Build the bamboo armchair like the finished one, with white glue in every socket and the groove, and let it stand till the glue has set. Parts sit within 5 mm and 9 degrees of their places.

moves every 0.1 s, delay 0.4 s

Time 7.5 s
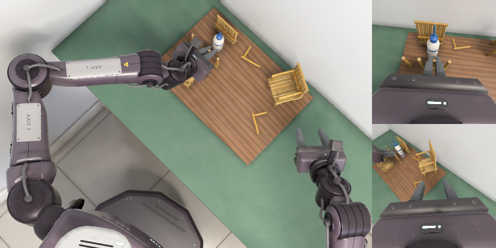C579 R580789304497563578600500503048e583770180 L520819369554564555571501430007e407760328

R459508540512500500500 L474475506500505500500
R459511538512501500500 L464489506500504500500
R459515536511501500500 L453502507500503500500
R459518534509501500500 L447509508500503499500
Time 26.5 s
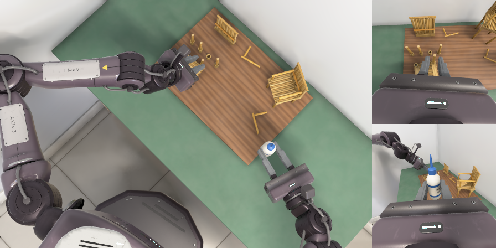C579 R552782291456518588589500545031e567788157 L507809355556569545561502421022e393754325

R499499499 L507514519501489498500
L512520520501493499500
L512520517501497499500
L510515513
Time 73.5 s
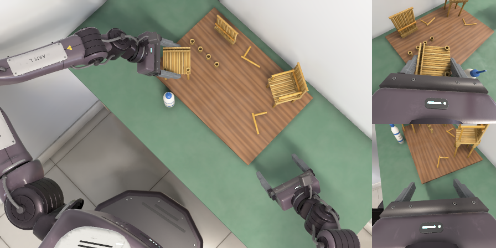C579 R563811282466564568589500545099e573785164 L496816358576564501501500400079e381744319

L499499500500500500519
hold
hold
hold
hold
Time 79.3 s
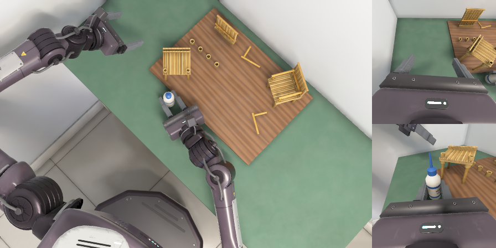C579 R487823336451527583586500551031e537822206 L461811382562564545559499420098e361751303

R506476509483510540500e473504513
R506476510483509542500e470502515
R506477510482508543500e472500516
R507477510481507543500e473497518
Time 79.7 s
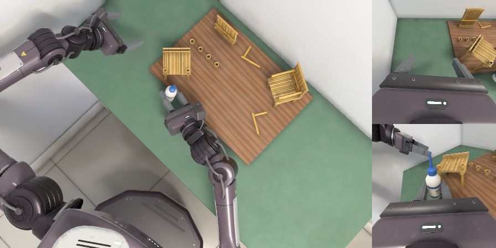C579 R488812339451522584582543537031e529823209 L461811382562564545559499420098e361751303

R507478509481506542500e482496517
R506479509482506542500e498495514
R507481510482505543500e508495512
R507481510482503543500e510495512
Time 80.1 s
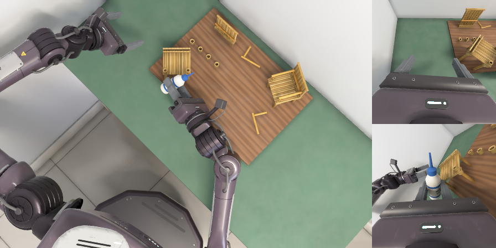C579 R491804343450514585546588513031e516823215 L461811382562564545559499420098e361751303

R507482510481502543500e506494513
R507483509481501543500e505494512
R507484509481500543500e507494511
R507485509481499543500e505494511
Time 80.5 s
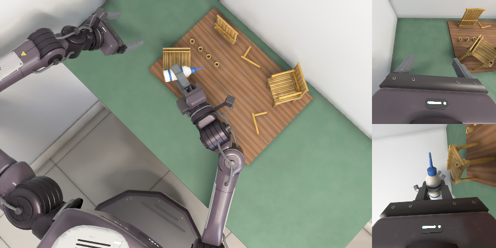C579 R494794349449504586476595481031e517822221 L461811382562564545559499420098e361751303

R506486509482498542500e504494511
R505488508484498539500e504495509
R504494506487498530500e504496506
R503501503491498520500e500498504
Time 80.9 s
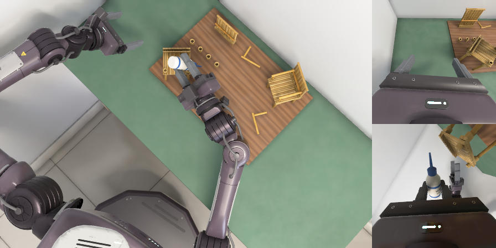C579 R497787354449496586425551458031e520819225 L461811382562564545559499420098e361751303

R502509500496499510500
R501515499499500503500
R501511499500500501500
hold
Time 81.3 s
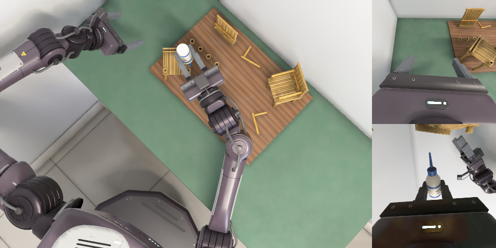C579 R499785357450490586414503450031e520818228 L461811382562564545559499420098e361751303

hold
hold
hold
hold
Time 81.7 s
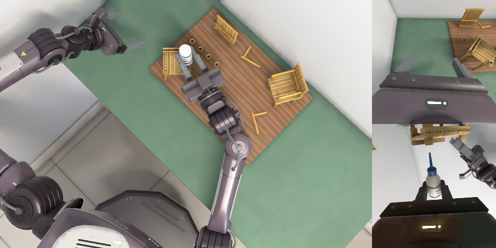C579 R499790357450489586414500449031e520818227 L461811382562564545559499420098e361751303

R500498498
hold
R500498498
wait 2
R500503499
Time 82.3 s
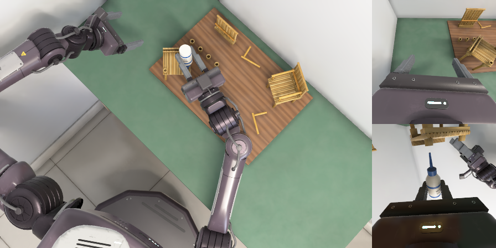C579 R499789357450489586414500449031e520818227 L461811382562564545559499420098e361751303

R500507499
R500508498
R500507498
hold
hold
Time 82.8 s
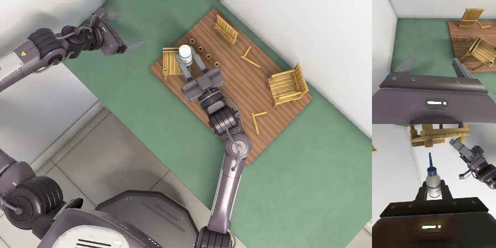C579 R499791357450489586414500449031e520819226 L461811382562564545559499420098e361751303

R500492499
R500485500
R500488508
R500494517
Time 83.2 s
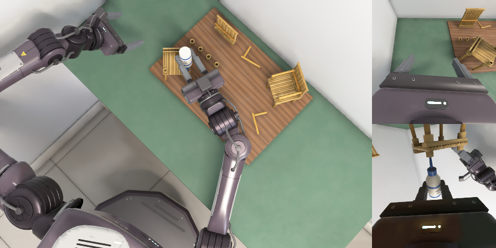C579 R499793357450489586414500449031e520819226 L461811382562564545559499420098e361751303

R499498526
R498499531
R499499524
R500500513
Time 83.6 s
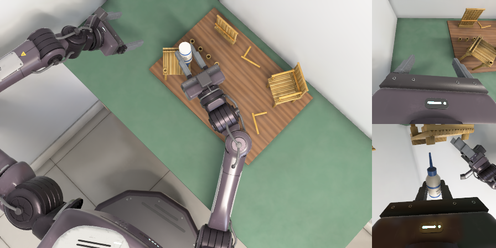C579 R499789363449489586414500449031e521816230 L461811382562564545559499420098e361751303

R501500504
hold
hold
hold
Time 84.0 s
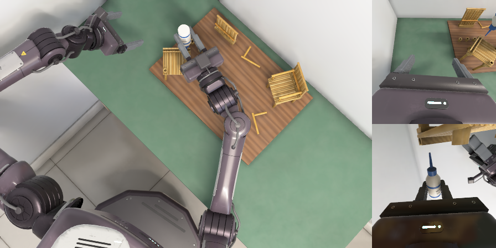C579 R498789373450489586414500449031e522810239 L461811382562564545559499420098e361751303

hold
R500499498
R500501498
R500504498
R500507499
R500507499
